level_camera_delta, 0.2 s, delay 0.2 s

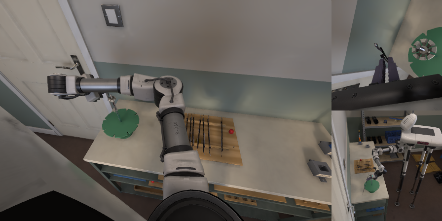R -295 423 534, 26 65 71, 45 58 -69, 8. Base. Head 30 47. Camera 699, 0 73 68, 100 0 0

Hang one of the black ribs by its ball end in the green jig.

R498530497500500492492 B500500500
